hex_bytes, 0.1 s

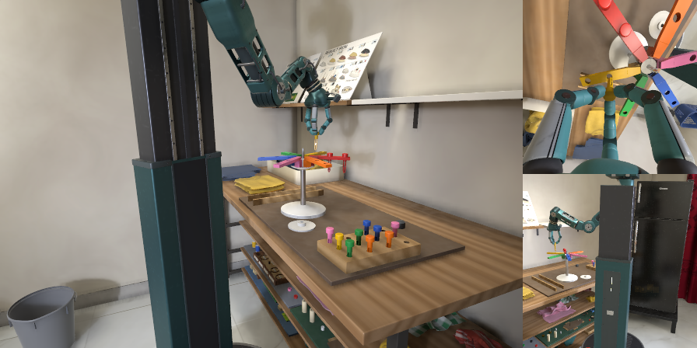R 208 94 1159, -4 100 -4, -99 -4 -16, 14, tips 0 -16 151, 13 8 151, -12 7 151. Base. Camera 401, -1 21 98, 100 3 0

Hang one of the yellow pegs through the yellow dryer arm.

800800800800800800FFA8008008008008008007FF7F4800800800800
